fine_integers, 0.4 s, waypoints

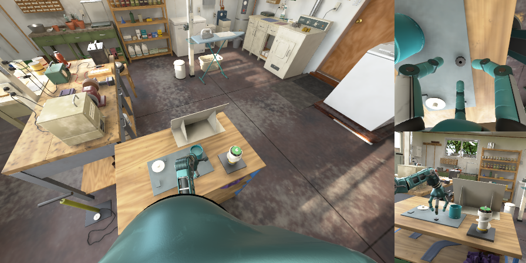R 421 -65 927, 0 -1 -100, -85 53 0, 61, tips 0 -46 153, 31 18 153, -30 17 153. Base. Camera 103 -19 1713, 61 -16 -78, -26 -97 0
42074,-6531,92743,15121,-27462,89,6114,0,-4629,15261,3061,1768,15274,-3028,1748,15276,0,0,0

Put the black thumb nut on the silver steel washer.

41959,-6157,90895,15240,-27449,15,4007,0,-3139,15214,2278,1254,15176,-2249,1287,15178,-5,0,0
